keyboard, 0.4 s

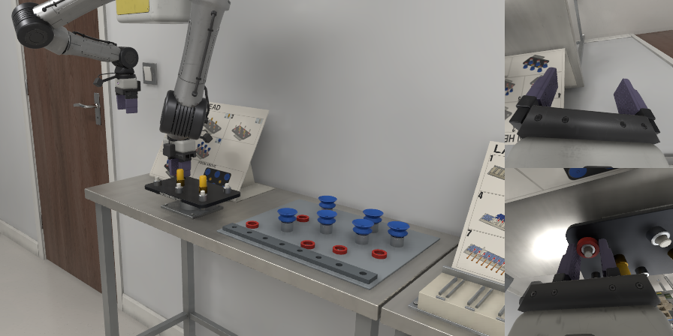R -216 411 1462, 0 100 -1, 74 -1 -67, 33. L -437 258 1745, 0 100 0, -50 0 86, 94. Base. Camera 489, 0 26 97, 100 -1 0

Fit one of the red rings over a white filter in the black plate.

R> f7 s1 z15
